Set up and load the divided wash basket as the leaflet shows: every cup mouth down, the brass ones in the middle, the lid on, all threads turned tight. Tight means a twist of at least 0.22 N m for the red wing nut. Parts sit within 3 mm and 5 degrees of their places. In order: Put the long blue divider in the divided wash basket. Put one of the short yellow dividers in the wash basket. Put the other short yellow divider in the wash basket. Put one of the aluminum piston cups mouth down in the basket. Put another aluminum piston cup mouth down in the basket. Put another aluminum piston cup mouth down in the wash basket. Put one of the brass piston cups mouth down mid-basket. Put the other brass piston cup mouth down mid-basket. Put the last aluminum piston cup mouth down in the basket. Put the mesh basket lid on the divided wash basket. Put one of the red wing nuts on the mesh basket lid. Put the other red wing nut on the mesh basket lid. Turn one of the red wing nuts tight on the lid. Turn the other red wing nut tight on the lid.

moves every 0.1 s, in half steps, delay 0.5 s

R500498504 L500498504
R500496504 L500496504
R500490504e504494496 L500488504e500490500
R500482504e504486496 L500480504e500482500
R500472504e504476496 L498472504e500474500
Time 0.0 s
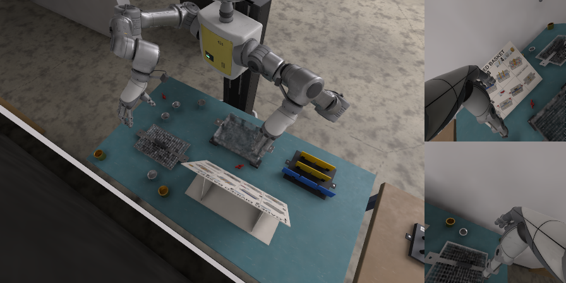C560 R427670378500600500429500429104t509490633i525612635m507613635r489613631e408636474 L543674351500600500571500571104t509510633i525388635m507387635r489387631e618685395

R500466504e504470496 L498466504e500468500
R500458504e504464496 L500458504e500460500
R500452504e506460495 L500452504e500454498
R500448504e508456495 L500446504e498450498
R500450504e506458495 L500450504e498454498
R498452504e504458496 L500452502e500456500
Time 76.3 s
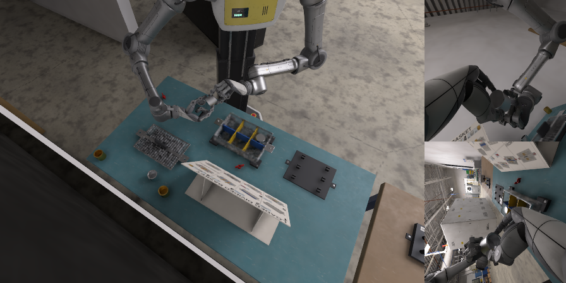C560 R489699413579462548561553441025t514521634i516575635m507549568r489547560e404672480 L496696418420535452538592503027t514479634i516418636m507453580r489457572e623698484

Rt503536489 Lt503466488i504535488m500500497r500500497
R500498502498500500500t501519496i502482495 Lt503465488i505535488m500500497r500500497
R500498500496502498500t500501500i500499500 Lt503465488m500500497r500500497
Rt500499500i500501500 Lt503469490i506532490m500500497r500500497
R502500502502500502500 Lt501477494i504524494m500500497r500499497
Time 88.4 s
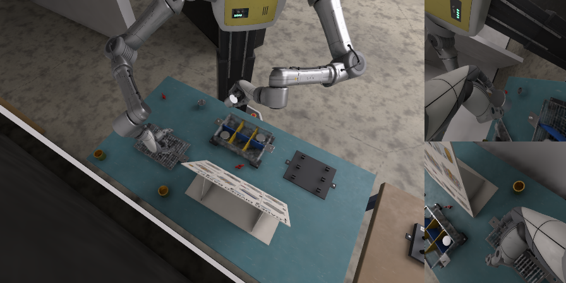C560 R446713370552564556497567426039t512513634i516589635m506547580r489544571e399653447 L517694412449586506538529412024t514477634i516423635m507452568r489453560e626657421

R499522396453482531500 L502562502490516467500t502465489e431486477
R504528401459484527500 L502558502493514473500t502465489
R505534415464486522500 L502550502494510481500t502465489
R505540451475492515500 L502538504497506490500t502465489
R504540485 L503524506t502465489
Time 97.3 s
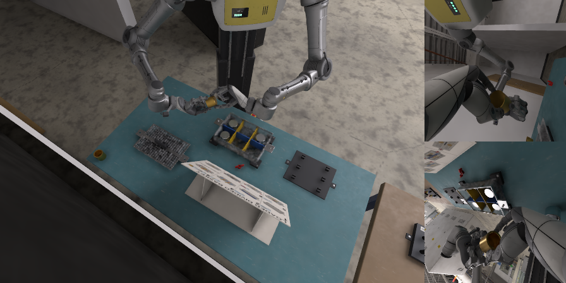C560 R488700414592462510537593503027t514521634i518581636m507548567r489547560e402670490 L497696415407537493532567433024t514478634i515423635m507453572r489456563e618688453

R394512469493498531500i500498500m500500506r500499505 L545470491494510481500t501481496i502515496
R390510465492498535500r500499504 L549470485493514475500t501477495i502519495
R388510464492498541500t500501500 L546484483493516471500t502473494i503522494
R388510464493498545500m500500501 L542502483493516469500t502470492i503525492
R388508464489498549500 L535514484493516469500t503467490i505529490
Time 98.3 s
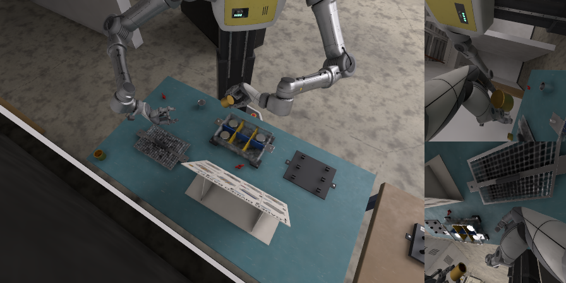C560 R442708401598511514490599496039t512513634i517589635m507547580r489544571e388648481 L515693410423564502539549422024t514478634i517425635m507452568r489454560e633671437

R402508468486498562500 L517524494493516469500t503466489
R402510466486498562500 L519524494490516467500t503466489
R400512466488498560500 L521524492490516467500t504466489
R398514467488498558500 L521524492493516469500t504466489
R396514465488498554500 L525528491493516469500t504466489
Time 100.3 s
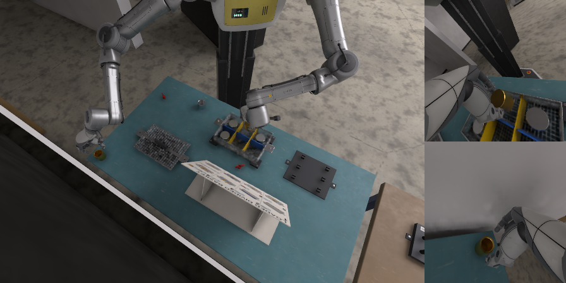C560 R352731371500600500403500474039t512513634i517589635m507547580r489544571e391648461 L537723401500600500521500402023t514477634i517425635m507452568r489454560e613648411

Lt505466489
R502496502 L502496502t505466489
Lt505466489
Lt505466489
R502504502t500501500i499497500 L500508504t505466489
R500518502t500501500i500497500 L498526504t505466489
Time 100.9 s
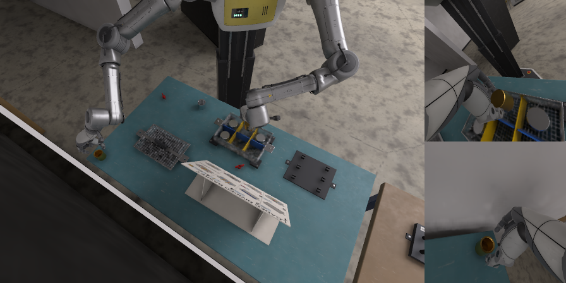C560 R352731371500600500403500474039t512513634i517589635m507547580r489544571e391648461 L537722401500600500521500402023t514477634i517425635m507452568r489454560e613648411

R500528502t501510499i501488499m500500498r500500498 L498542502t505466489
R498530502t500501500i500498500m500499500r500499500 L498550502498500500500t505466489
R500528502t500502500i499498500m500500501r500500501 L500550504t505466489
R502524502t500501501i499497501m500500501r500500501 L502546504t505466489
R502516504i500496500 L502534502t506466489
Rt500504500i500495500 L500522502
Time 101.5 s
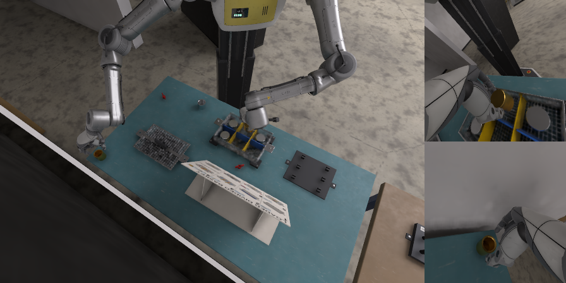C560 R352735371500600500403500474034t513516634i517584635m507547580r489544571e393650460 L536728401500600500521500402023t514477634i517425635m507452568r489454560e611651413

Rt501505500i500499500 L502510502
Rt501505500
Rt500506499i501492499
Rt501519496i502478495m500500497r500500497
Rt503531491i505467489
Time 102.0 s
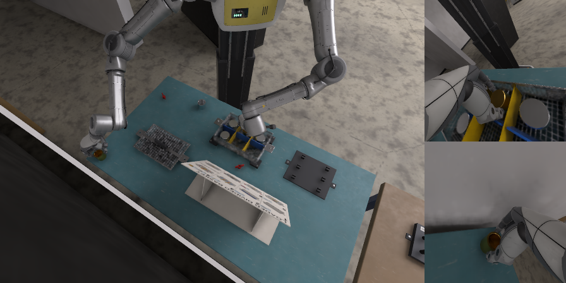C560 R351741371500600500403500474027t513520634i516580635m507547580r489543571e396654458 L536740401500600500521500402023t514477634i517425635m507452568r489454560e607657415

R502484502t503534489i505465487m500500496r500500497 L502502504t503482496i502517496
R504464502t504536488i505464487m500500497r500500497e486478503 L502502502500496498500t500501500i500501500
R521452508496498496500t504536488m500500497r500500497e474466523 L502500502i500499500
R557452522491494487500t503536488m500500497r500500497 L504498502498502500500
R586458533488490481500t503535488m500500497r500501497 L504496502t500501500i500499500
R603464537486486477500t503535488m500500497r500501497 L504494502500498500500
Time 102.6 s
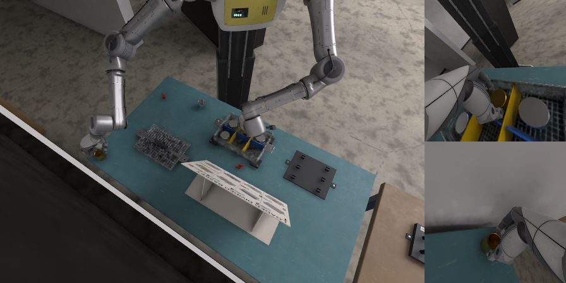C560 R351741371500600500403500474023t514523634i518577635m507547577r489543569e395654459 L536740401500600500521500402023t514477634i517425635m507452568r489454560e607657415

R607470537483486474500t503535488m500500497r500501497e477468565 L502488502500498500500t499505500i500496500m500500501r500500501
R608472537481484470500t503535488m500500497e482472562 L502476502500502500500t499505500i500495500m500501506r500502505
R610474537480484466500t503535488m500501497r500501498e487478564 L502464502t500502500i500495500r500503507
R609474539478482464500t503535488e491482565 L500456504500502500500t500499500i499498500m500500507r500503507
R609476539476480460500t503535488m500501499r500502499e497492567 L498450504500500504500t500501500i499497500m500500506r500501506
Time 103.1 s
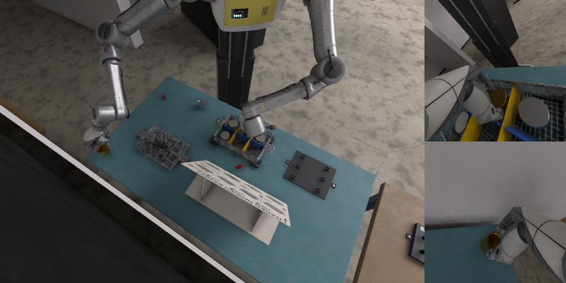C560 R365731375509599493405507469023t514523634i516577635m507547572r489544564e387645473 L536740400500600499521499402027t514479634i517422635m507452568r489454560e607657415

R609476539473478459500t503535488e503500566 L494444503503494510500t499503500i499497500m500500505
R609478539471478457500t503535488e507506564 L482442502506490519500i500497500m500500503
R608478537469476453500t503535488 L466440500507486531500r500500501
R606480535469474453500t503535488i506464486 L458444500508482537500e525508511
R604480535469476453500t503535488 L460450500510480539500e526516517
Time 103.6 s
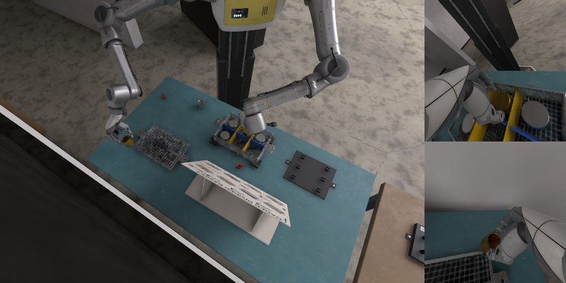C560 R395724384538590478416524452023t514523634i516577635m507548568r489546561e384639492 L536732400500600499521499402032t513483634i517416635m507453575r489457568e610652413

R604480533469476453500t503535488 L464456504510480541500e527528525
R606480533469476451500t502535488 L471458507510478541500m500500501e530536533
R606480533469476453500t502535488 L477460510510478541500e532540541
R608482535469476455500t502535488 L481460514511480543500e533542545
R610482535471476457500t502535488 L488460519509480543500
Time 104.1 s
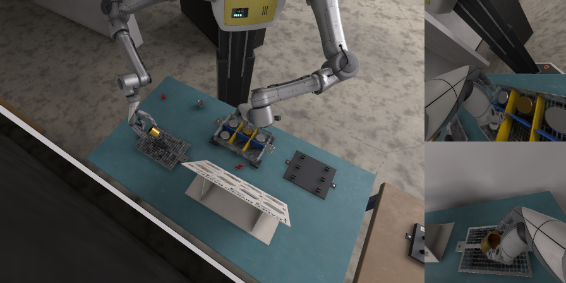C560 R426718393575560471442537427023t514523634i515577635m507548568r489547560e387643506 L527716400476597503532511406037t513486634i516413635m507453579r489457571e618653416

R612480532473478459500t502535488 L493460525508480541500
R612478532476480460500t502535488 L503460530510480541500
R614478532476480464500t502535488 L514462537510480541500
R616478532477482468500t502535488 L531468545508480541500
R618478534479484470500t502535488i506464487 L550478551508480541500
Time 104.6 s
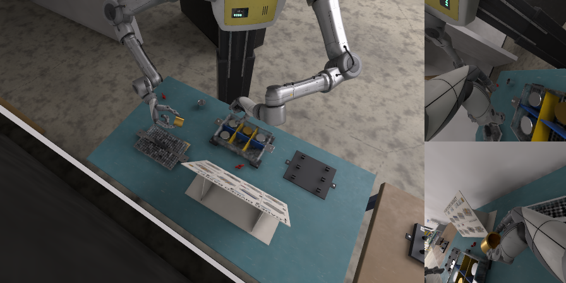C560 R456712401597515479475531408023t514523634i515577635m507548568r489547560e389649501 L518704402441581504541534415037t513486634i516413635m507453580r489457571e628663426

R616476534483484472500t502535488 L552492551508482537500
R610476531485486475500t502535488e556566480 L537504544507486531500
R591482524486490481500t502535488 L513510529506490521500
R566488517491492487500t501536488 L489512511e488516517
R539490510495494490500t501536488 L480508502
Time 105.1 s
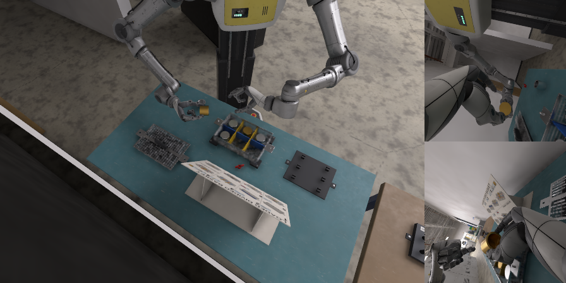C560 R486705410598480497499513401024t514523634i516577635m507548568r489547560e399666494 L521693411416554496539555426037t513486634i516413635m507453580r489457571e640677450

R515496504t501535488
R504498504t501535488
Rt501536488
Rt501536488
Rt501536488
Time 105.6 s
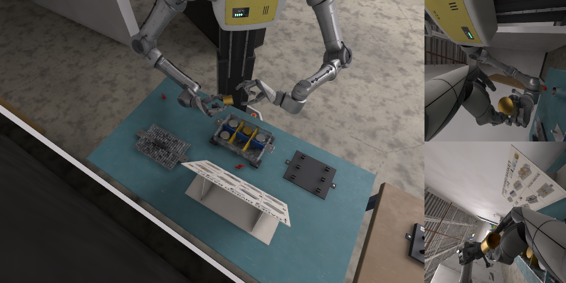C560 R510700417593463509510501401024t514523634i516577635m507548568r489547560e410679491 L525693418408538490534566433037t513486634i516413635m507453580r489457571e641683463

R500498502t501536488
Rt501536488
R500498502t501536488
Rt501536488
Rt501536488
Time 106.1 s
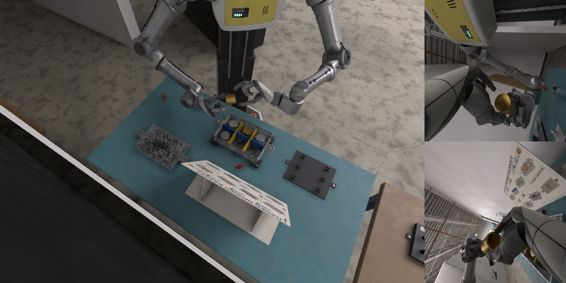C560 R511700417592462510511500401024t514523634i516577635m507548568r489547560e410679491 L525694418408538490534566433037t513486634i516413635m507453580r489457571e641683463

Rt501536488
R500498502t501536488 L498500502i500502500
Rt501536488 L492508501499500506500t500501500i500501500
Rt501536488 L484516502497500510500t500494500i500507500m500500499
Rt501535488 L478514502499500508500t500501500i500501500m499500500
Rt501535488 L478510500t500498500i500503500
Rt501536488 L486504501t500498500i500505500
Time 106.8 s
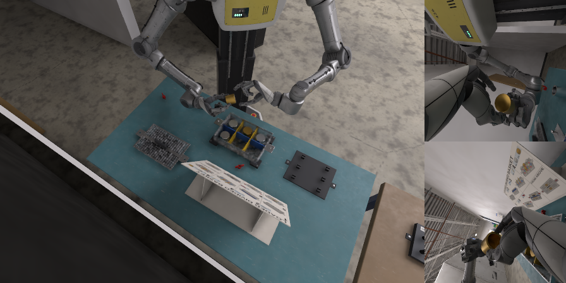C560 R511700417592462510511500401024t514523634i516577635m507548568r489547560e410679491 L524694418408538490534566433037t513486634i516413635m507453580r489457571e641683463

Rt501536488 Li500505500
Rt501536488 Lt501496500i500505500
Rt500536488 Lt501496500i500505500
Rt500535488 Lt501496500i500501500
Rt500535488 Lt500494499i500508498
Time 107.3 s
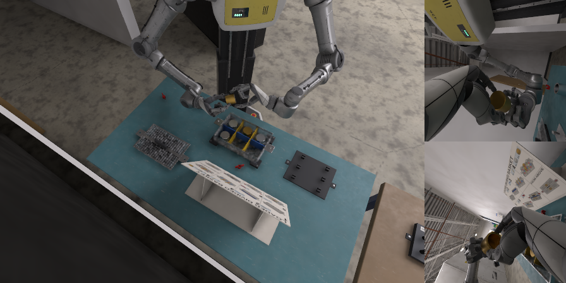C560 R511700417592462510511500401024t514523634i516577635m507548568r489547560e410679491 L519697418406533490531567433032t513484634i516419636m506453580r489457571e634687464

Rt500536488 Lt501481496i502521494m501500497r500499498
Rt500536488 Lt502469491i504533489r500500497
R500498504498500500500t500527492i505472491 Lt503465490i505534488m500500496r500500497
Rt500509498i502490498 Lt503465489i506535487m500500497r500500497
R500498502496502498500t500499500i499500500 Lt503465489m500500497r500500497
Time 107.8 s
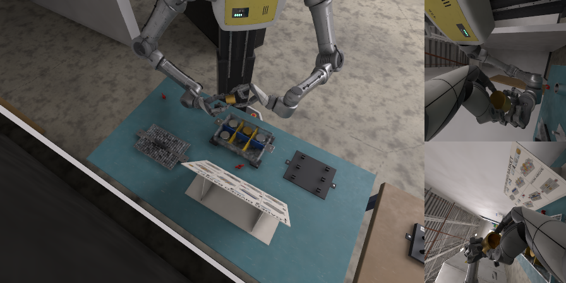C560 R511700417592462510511500401024t514523634i516577635m507548568r489547560e410679491 L519697418406533490531567433027t514480634i516422636m506453580r489457571e635687464

R500498502498500500500i499500500 Lt503465489m500500497r500500497
Ri500501500 Lt503465489m500500497r500499497
R500498502500500500500t500500499 L502498502t502473493i505528492m500500497r500499497
R498500502t500498500i500502500 Lt501481496i503520495m500500497r500499497
R482506500t499494500i500506500m500499504r500499503 L506496503t500484497i501516496m500500497r500499497
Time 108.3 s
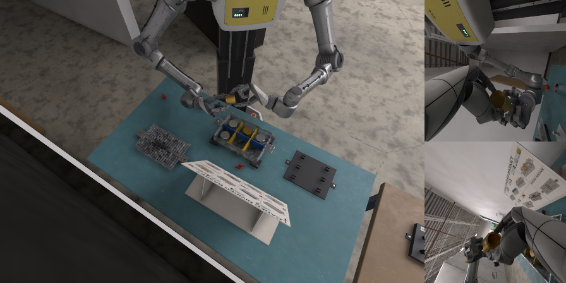C560 R511700417592462510510499401026t514521634i516578635m507548568r489547560e411679491 L519697418406533490531567432024t514478634i515423635m507453575r489456566e634687464

R459512496500500504500t498492500i500509500m500499507r500497506 L513494505t500484497m500500497
R434512487500500520500t499495500i500506500m500498508r500497507 L519490504t500483496m500499498r500499499
R415510477498500536500m500500507r500498507 L523488506t501482497r500498499
R404508468495500547500t500501500m500500505 L521484506t501482497
R406506464494500553500r500500503 L513476505t501480496i503517496e518488496
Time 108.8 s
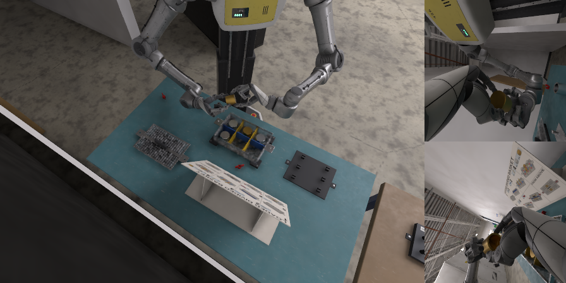C560 R509700417592463510511499401031t513518634i516582636m507548569r489547561e410678490 L520697418406533490531567433026t514480634i517424635m507453570r489455561e635687464

R417504459492500557500 L500466502t501476495i503520495
R429504455492500557500m500500501r500500501 L490462499t502473493i503524493
R441502454494500557500 L486462499t502469492i503527491
R449502455494500557500 L486464501t503466490i504530489
R455500455492500559500 L488470501t503463489i505533488
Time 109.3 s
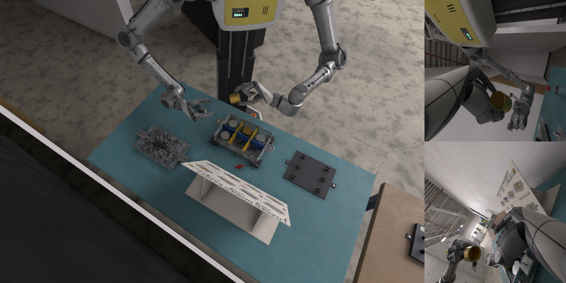C560 R486705409599496511511500401037t513514634i516588636m507547579r489543570e394659487 L524694419406533489531567433027t513481634i517424635m507452568r489453560e639685465

R459502454492502559500 L492476503t503464489
R463502452492502557500 L496482502t503464489
R464502449492500557500 L498486502t504464488
R466504445494500559500 Lt505465489i490530487
R467506439494500559500
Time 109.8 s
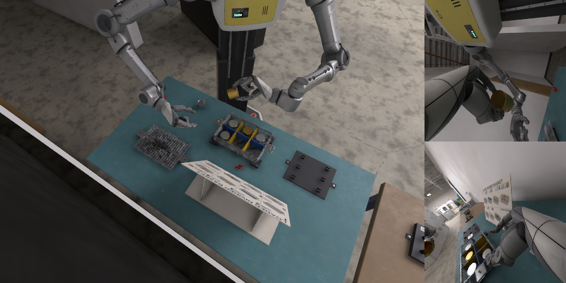C560 R469709396587549510511500401037t513514634i516588636m507547580r489543571e384640479 L520685418406533490531567433024t514479634i522426635m507452568r489453560e639683461

R468508429492500559500 L502498502
R469508421492500557500 Li504531488
R477510412494500555500
R485510411495500549500e539512409
R490508429496500537500e535514428
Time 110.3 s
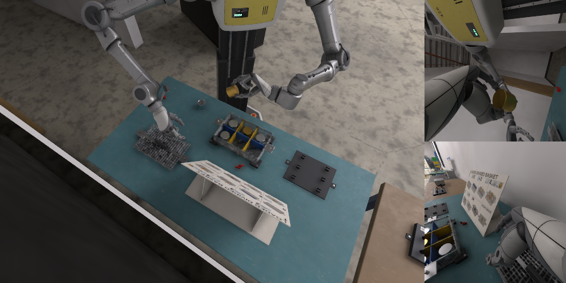C560 R457712381549587505511500401037t513514634i516588636m507547580r489543571e383627465 L519682418406533490531567433023t514478634i518427635m507452568r489453560e639683460

R495504452497500525500e527514451
R500502478498500514500 Lt508465489i497532487
Lt509465489
Lt509465489
Lt509464489i501531488
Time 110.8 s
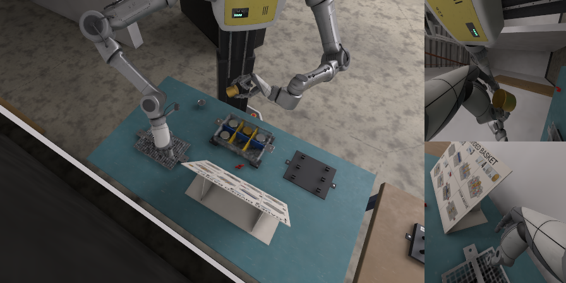C560 R449716358506600501511500401037t513514634i516588636m507547580r489543571e390626443 L519682418406533490531567433022t514478634i525427635m507452568r489453560e639683460

Lt509464488
Lt510464488i506529489
Lt509465488
Lt509465489i505530489
R504496504 Lt509465489i502532488
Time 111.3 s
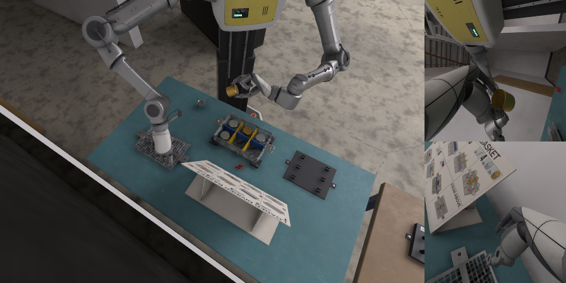C560 R448717355500600500511500401037t513514634i516588636m507547580r489543571e392627440 L519682418406533490531567432023t514478634i515427635m507452568r489453560e639683460

Lt509466489
R502498502 L504498502t510466489
Lt510466489i492534485
Lt512465488i489534484 B499501497
Lt512465489i494534485 B497504486
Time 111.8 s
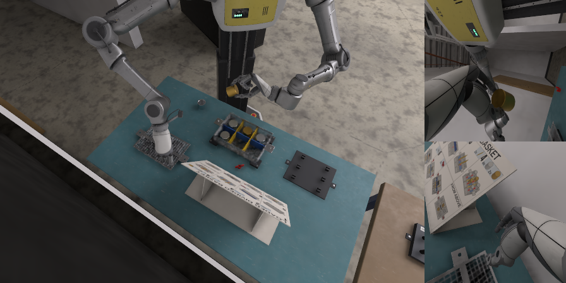C560 R448717355500600500511500401037t513514634i516588636m507547580r489543571e392627440 L519682418406533490531567433022t514477634i520426635m507452568r489453560e639683460

Lt512465489i503530489 B494508472
Lt512465488i505529489 B490513459
Lt512465488 B487517447
Lt512465488 B486519437
Lt512465488 B485521431
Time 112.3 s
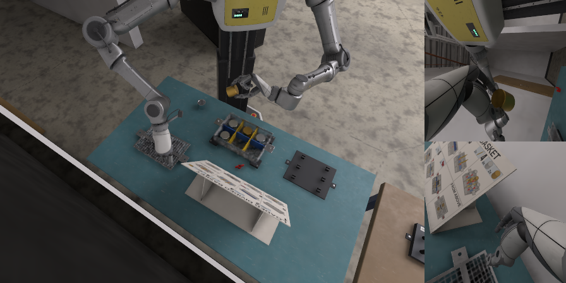C560 R446717356500600500509500400037t513514634i516588636m507547580r489543571e392628443 L519682418406533491530567432022t514478634i516427635m507452568r489453560e639683459

Lt512465489 B484522428
Lt511466489 B485522428
Lt511466489 B486521432
Lt511466489 B486519439
Lt511466489 B488516449
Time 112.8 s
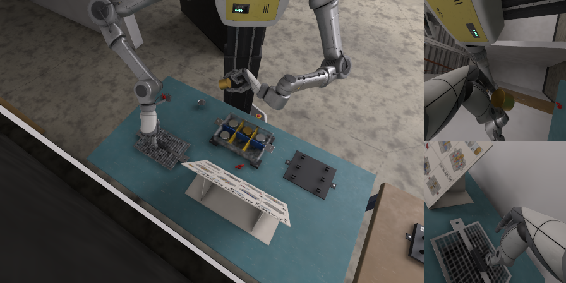C560 R425717386500600500488500401037t513514634i516588636m507547580r489543571e390627481 L509682431406533511515567427022t514477633i516426635m507452568r489453560e634683445

Lt511466489i505530489 B491512461
Lt511466489 B494507475
Lt511466489 B498503489
Lt511466489
Lt511466489
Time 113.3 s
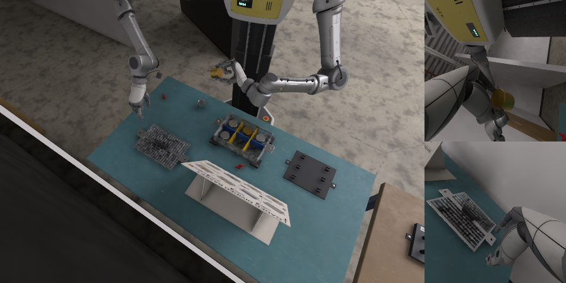C560 R409717423500600500465500406037t513514634i516588636m507547580r489543571e397628524 L501682447412533533497567426022t514477634i516426635m507452568r489453560e626683431

Lt511466489
Lt510466489
Lt510466489
Lt510466489
Lt510466489
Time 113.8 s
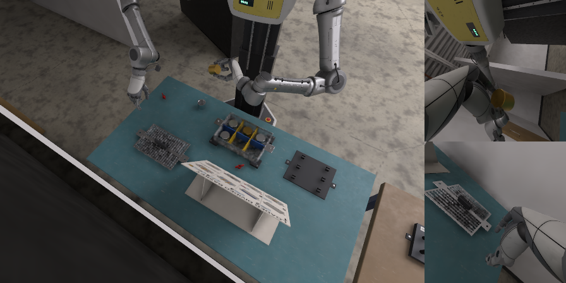C560 R406717430500600500460500408037t513514634i516588636m507547580r489543571e399628532 L499682449413533537494567426022t514477634i516426635m507452568r489453560e624683428

Lt510466489
Lt510466489
R506498501t500499500i501501500 L502498500t510466489
R522498496500496502500 L496504482501494494500t510466489
R541500488501492506500i500501500 L490512459505486487500t510466489
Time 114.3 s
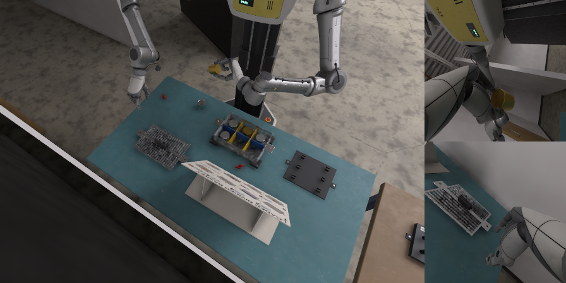C560 R406717430500600500460500408037t513514634i516588636m507547580r489543571e399628532 L499682450413533537494567426022t514477634i516426635m507452568r489453560e624683428

R566504477499488510500 L481522432508478477500t510466489
R587506469499484512500 L475528412509472469500t509466489e498470462
R600508473500480516500 L482526403510464463500t509466489e511456451
R607510481500476518500 L494520404512460459500t509466489e524440443
R612510494500472520500 L509514415512458459500t509466489e533422434
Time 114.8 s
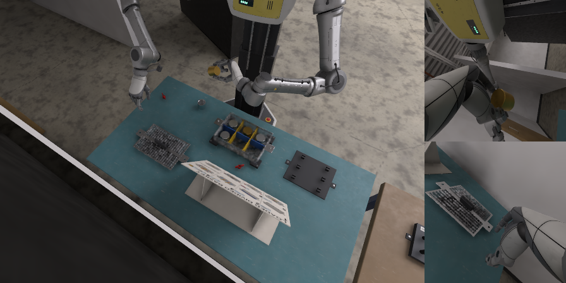C560 R410717429498600500463499407038t513513634i516589636m507547580r489543571e400629530 L497684445413537533501568427022t514477634i516426635m507452568r489453560e624683427

R611510508498470522500 L518508422512458459500t509466489i505531489e534398424
R600508517498470522500 L521502433510462463500t509466489
R587508521500472520500e519530470 L522498445509466467500t509466489e516408446
R583510527500472520500e519530470 L525500451509468469500t509466489i506531488e517476492
R590512537500470522500 L531506448510464465500t509466489
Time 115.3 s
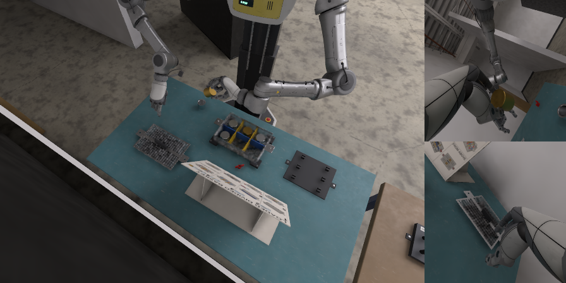C560 R436720422483598498483495402038t512513634i516589636m507547580r489543571e404642519 L494692419424564512547567442022t514477634i516426635m507452568r489453560e627669413

R598512548501468524500 L540518441512460461500t508466489
R595512558500468522500 L548528441512458459500t508466489i502532487
R586514567500472520500e529542491 L555540446510458459500t509466489
R575514577500476518500e526538499 L563554451510458459500t509466489
R563516580502480516500e525538509 L570566456510460459500t509466489i505531488
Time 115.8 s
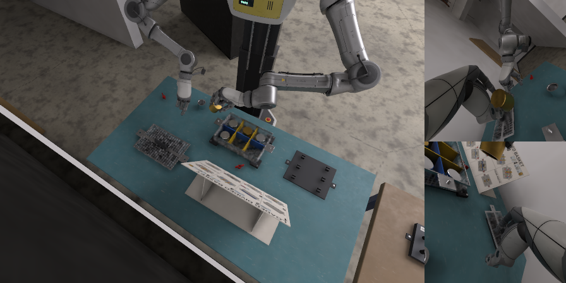C560 R460723428464593489512493401038t512513634i516589636m507547580r489543571e410652513 L501695402449586499582549469022t514477634i519426635m507452568r489453560e633655405

R548522569501484512500e522532516 L570570462510466463500t509466489
R527530549501488508500e514522515 L557566472507474471500t509466489
R502532520 L533556486502484484500t509466489
R488526501 L512540497t508466489
R490512497 L502518502500498498500t508466489
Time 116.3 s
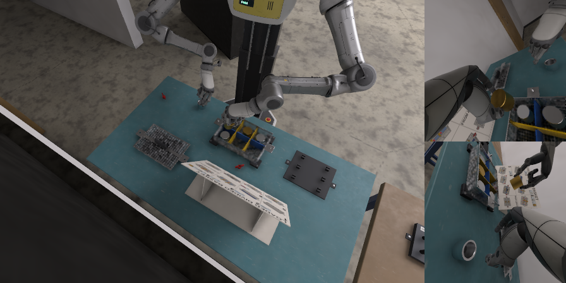C560 R482726446451585478538498407038t512513634i516589636m507547580r489543571e418664513 L517709387486599497599515508022t514477634i516426635m507452568r489453560e635661410

L502504504500500498500t508466489
Lt508466489
Lt508466489
hold
R500500502
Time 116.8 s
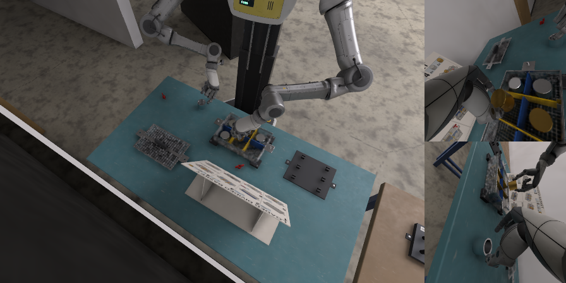C560 R484733451449583476542500409038t512513634i516589636m507547580r489543571e419667516 L526723383499600500598501521022t514477634i516426635m507452568r489453560e635665413

R498500504 L498496502
R498498504
hold
hold
R494510499t500499500i500499500 L500514500
R487524495t500503500i500496500 L500534496
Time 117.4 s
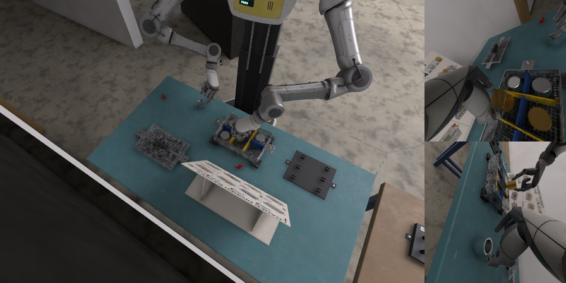C560 R484733451449583476542500409038t512513634i516589636m507547580r489543571e419667516 L526723383500600500598500521022t514477634i516426635m507452568r489453560e635665413

R483528494i500495500 L500548496
R483524494i500495500 L500550496
R485522496t500502500i500495500e497494494 L500546500
R490518497t500502500i500495500 L500540502
R496510498t500502500i500494500 L502528502
